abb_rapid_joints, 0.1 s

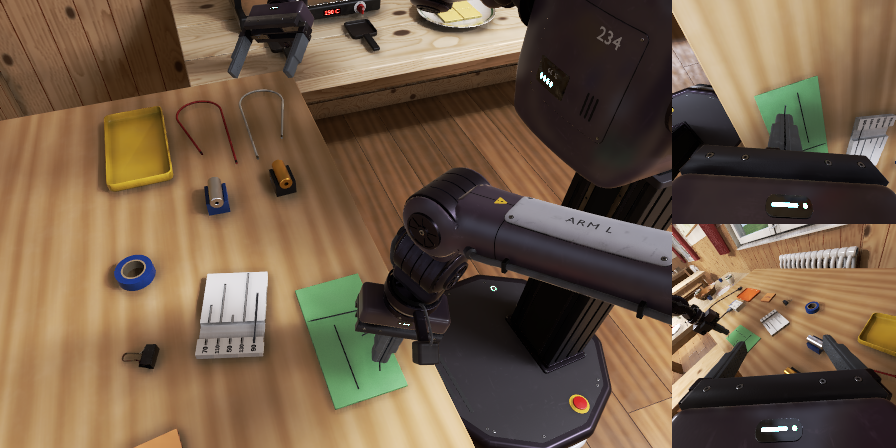R joints -11 61 35 111 -69 20 -106, 493 -326 231, 59 68 -43, 63 -73 -27, 110. L joints 103 41 -114 111 -66 -8 -136, 481 150 51, 22 -4 -98, 89 -40 21, 0. Torso joints 671. Camera 669 459 709, -25 -63 -74, -93 38 -1
T_ROB_R: MoveAbsJ [-11.1,60.8,35.3,111.3,-68.7,19.8,-106.1], vmax, fine, tool0;
T_ROB_R: g_MoveTo 110.0;
T_ROB_L: MoveAbsJ [102.7,41.2,-113.9,111.4,-65.5,-7.6,-135.7], vmax, fine, tool0;
T_ROB_L: g_MoveTo 0.5;
Set_torso [670.7];

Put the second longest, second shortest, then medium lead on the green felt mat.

T_ROB_R: MoveAbsJ [-11.2,60.8,35.4,111.4,-68.7,19.8,-106.1], vmax, fine, tool0;
T_ROB_L: MoveAbsJ [101.1,36.9,-114.0,104.0,-68.0,-0.2,-138.0], vmax, fine, tool0;
